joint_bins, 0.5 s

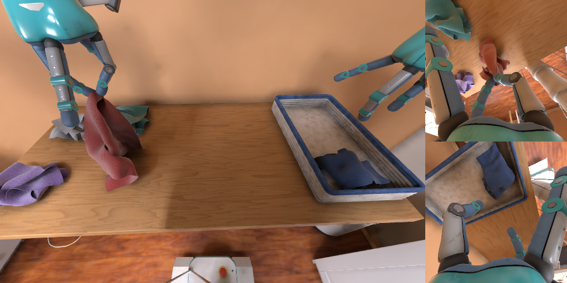R joints 56 71 -66 121 79 -81 -49, 377 -300 191, 1 0 -100, -35 94 0, 63, tips 0 -37 124, 98 0 107, 0 39 123, -98 0 107. L joints 72 56 -74 117 -97 83 -1, 391 193 221, 0 -1 -100, 24 -97 1, 0, tips 0 2 120, 98 0 107, 0 -11 123, -99 0 106. Torso joints 632. Base. Head 0 48. Camera 155 0 354, 67 0 -74, 0 -100 0

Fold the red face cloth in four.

128 128 128 128 128 128 128 127 128 128 128 128 128 128 128 128 128 128 128 128 145 116 139 121 145 144 198 0 128 128 128 128 128 128 128 128 128 128 128 128 128 128 128 128 128 128
